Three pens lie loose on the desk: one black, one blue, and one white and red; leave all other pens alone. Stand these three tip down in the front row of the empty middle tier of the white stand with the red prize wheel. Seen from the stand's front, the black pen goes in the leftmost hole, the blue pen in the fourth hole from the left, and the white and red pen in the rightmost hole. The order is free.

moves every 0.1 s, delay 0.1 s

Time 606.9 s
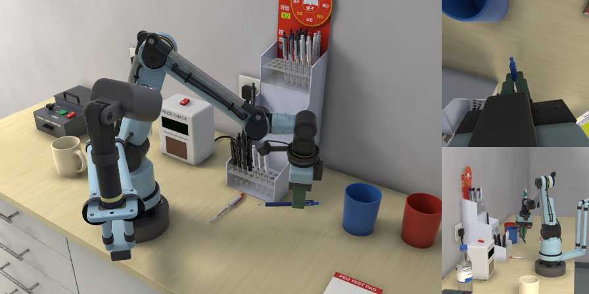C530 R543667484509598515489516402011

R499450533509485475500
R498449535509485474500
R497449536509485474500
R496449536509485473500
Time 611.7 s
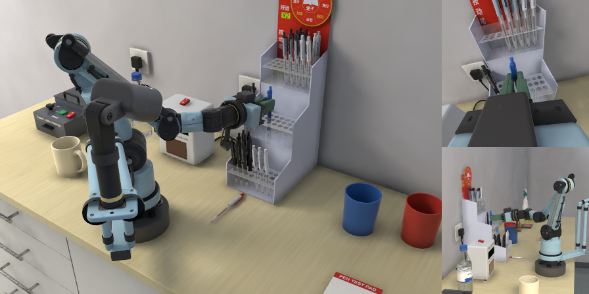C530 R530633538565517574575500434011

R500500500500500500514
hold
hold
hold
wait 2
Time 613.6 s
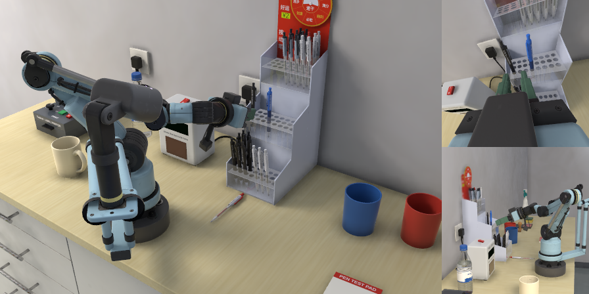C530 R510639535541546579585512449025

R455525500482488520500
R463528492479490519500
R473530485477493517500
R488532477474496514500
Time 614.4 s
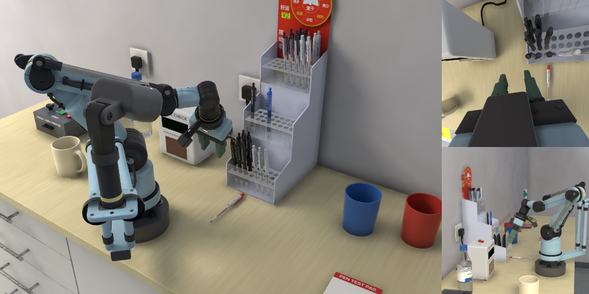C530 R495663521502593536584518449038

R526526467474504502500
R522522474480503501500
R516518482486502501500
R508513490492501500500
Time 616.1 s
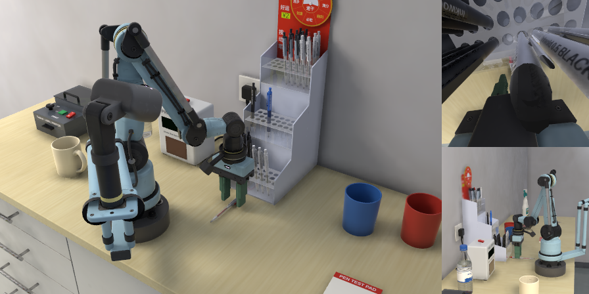C530 R505689506500600500581500441038

hold
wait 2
R500500500500500500462
hold
hold
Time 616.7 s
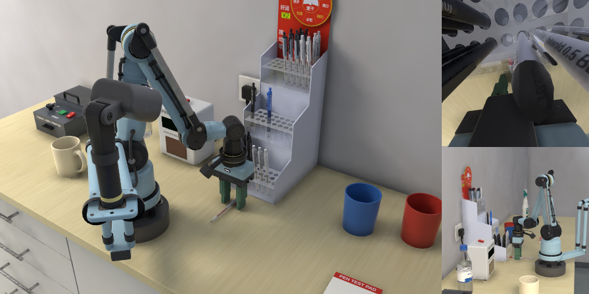C530 R505690506500600500581500441038

hold
hold
hold
hold
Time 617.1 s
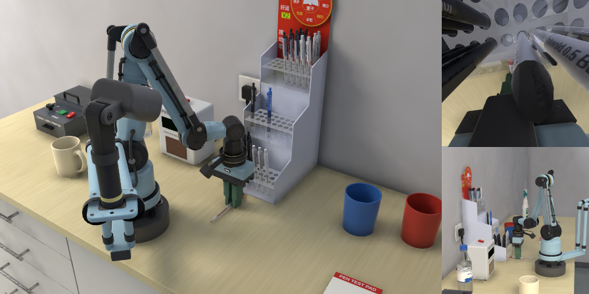C530 R505690506500600500581500441012

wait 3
R500496500
R501491500
R502483499502500499500
R503476497505499498500
R505468495510499497500
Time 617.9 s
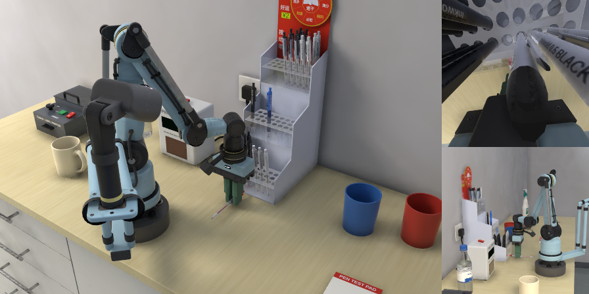C530 R506685506501600502581501441012

R507463495514498495500
R510456497519498492500
R513452499523497489500
R518448504525497488500
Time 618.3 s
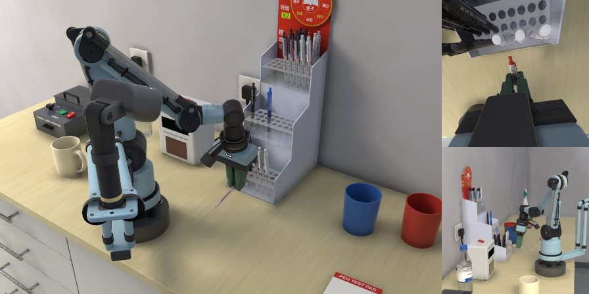C530 R509669505508597523583507444012

R522445509526496487500
R525445514526496486500
R527444517526496485500
R528445521526496485500
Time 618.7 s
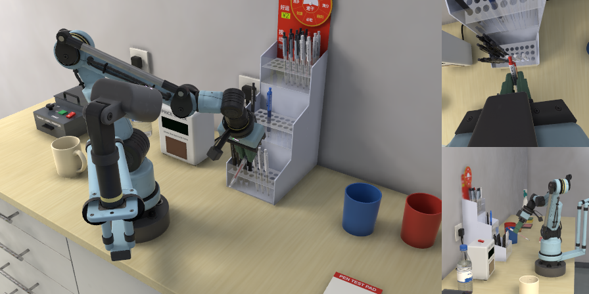C530 R517648508521580555587510451012

R529444523526495485500
R530446524526495485500
R530449524527496485500
R530455523527496485500
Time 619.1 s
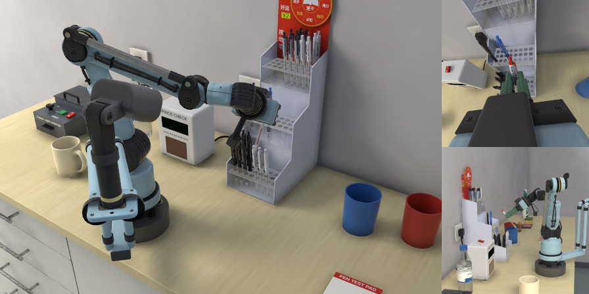C530 R529626518530551580592508461012

R530463522526495486500
R530476519525495487500
R526489516523495488500
R518503510517497490500
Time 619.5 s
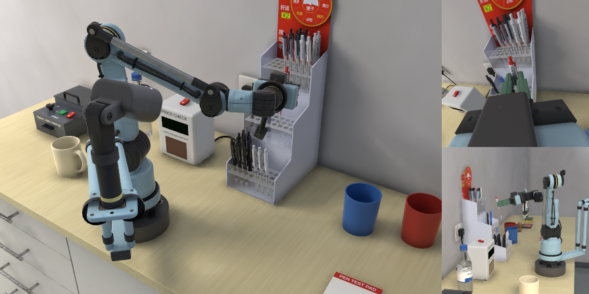C530 R540614526530514594595503469012

R509512506510498494500
R504514503
R501511501
R500506500
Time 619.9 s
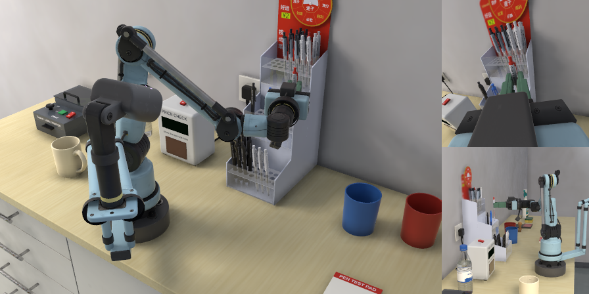C530 R544617528528500596596500472012

R500503500
R501501500500500500500
hold
hold
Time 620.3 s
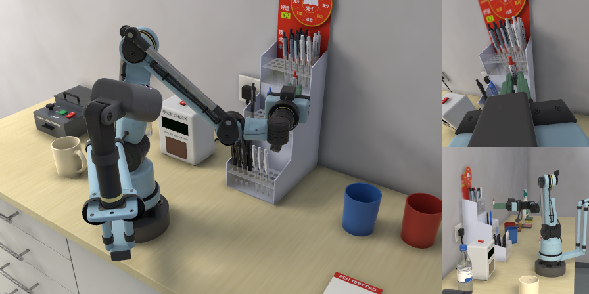C530 R544619528528500596596500472012

hold
R500502500
R501504499
R501506499
R501506499
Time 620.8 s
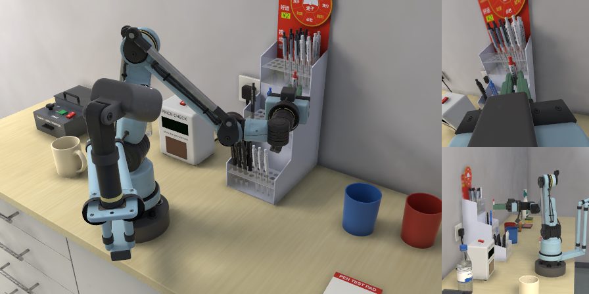C530 R544620528528500596596500472012

R501506500
R501506500
R500506500
R499506500
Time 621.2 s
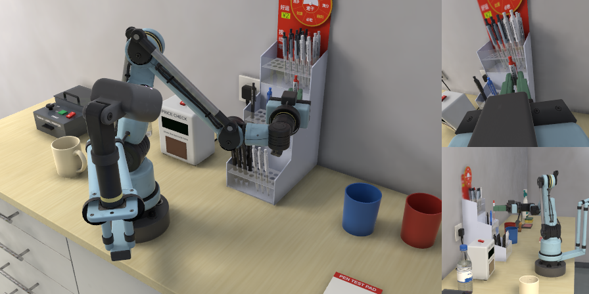C530 R545622528528500596596500472012

R500506500
R500506500
R500506500
R500506500
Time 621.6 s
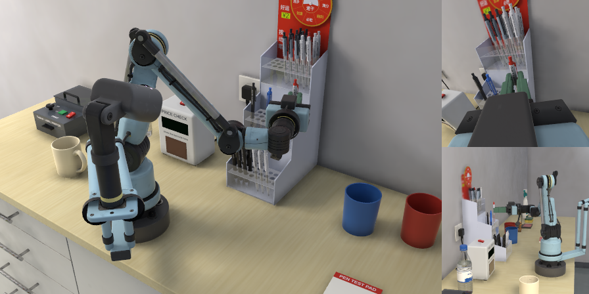C530 R545624528528500596596500472012

R500506500
R500506500
R500506500
R500506500
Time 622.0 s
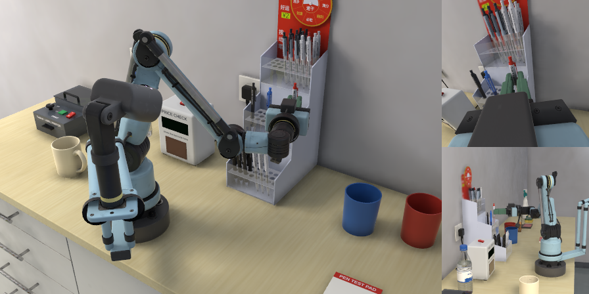C530 R544627528528500596596500472012

R500506500
R500506500
R500506500
R500506500
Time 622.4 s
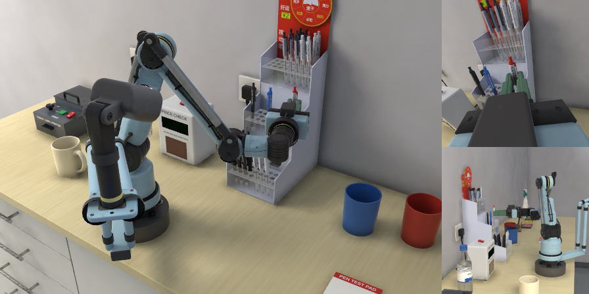C530 R544629528528500596596500472012

R500506500
R500506500
R500506500
R500506500
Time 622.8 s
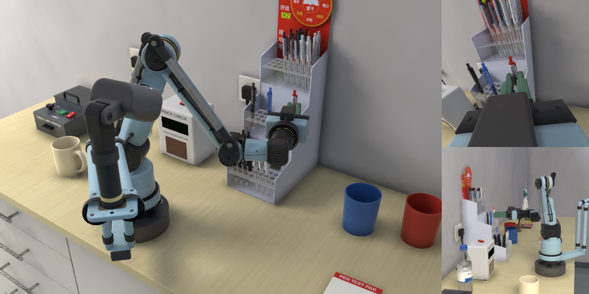C530 R544632528528500596596500472012

hold
hold
hold
R500500500500500500513
hold
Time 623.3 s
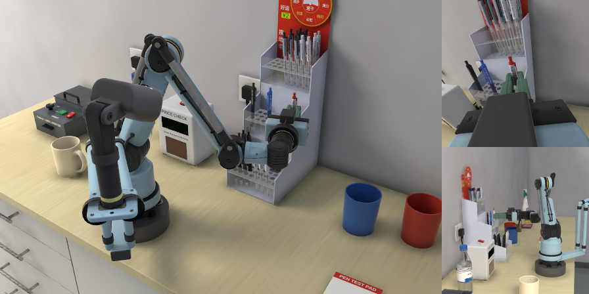C530 R544633528528500596596500472012

hold
hold
hold
hold
hold
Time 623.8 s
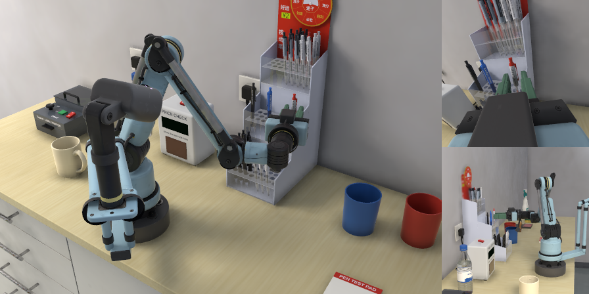C530 R544633528528500596596500472025

hold
R498498495
R496496488500500500540
R490489477500500500540
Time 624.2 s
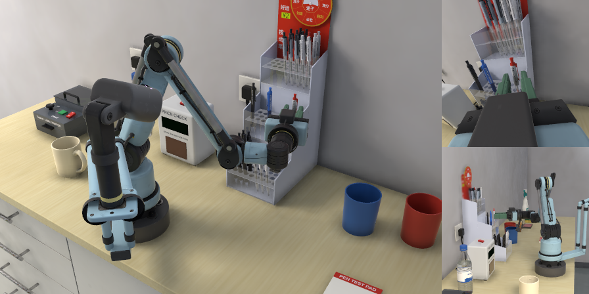C530 R544632526528500596596500472025

R486482468500499500540
R485474460500499500540
R489470458500500500540
R492471463501500500540
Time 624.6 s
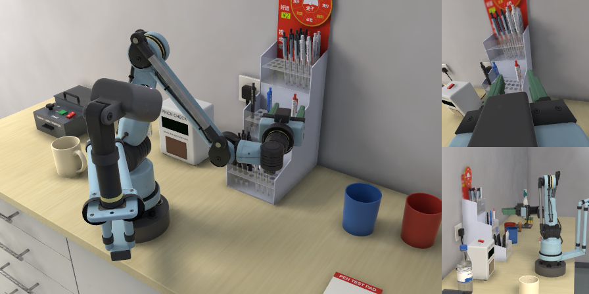C530 R539623511528500596596500472065

R494476471501500500530
R496484481
R498491489
R499495494
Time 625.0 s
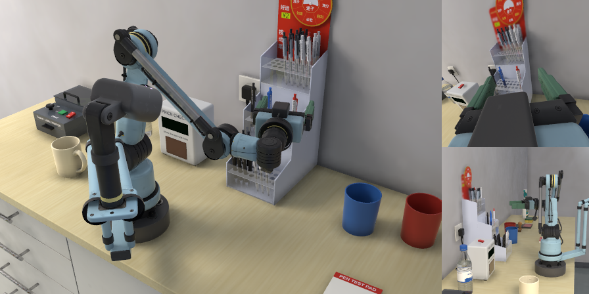C530 R537616503528500596596500472094

hold
R500499499
hold
hold
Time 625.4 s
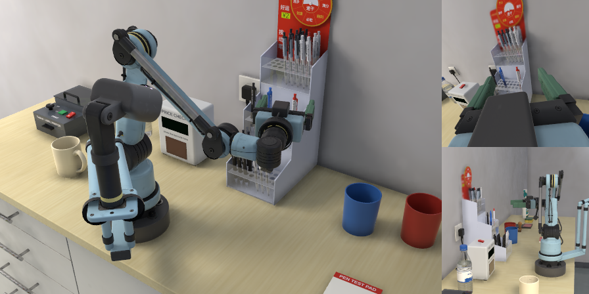C530 R537615502528500596596500472094

hold
hold
hold
hold
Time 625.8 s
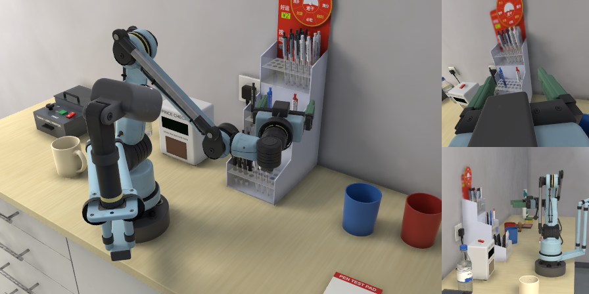C530 R537615502528499596596500472094

hold
hold
hold
hold
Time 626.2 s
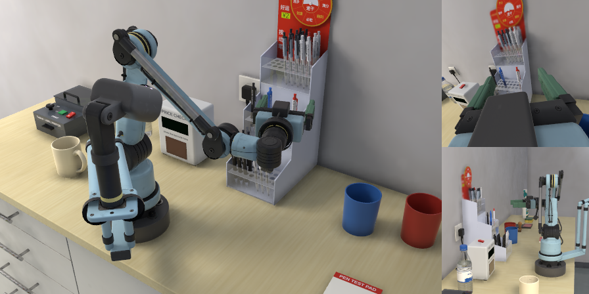C530 R537615502528499596596500472094

done
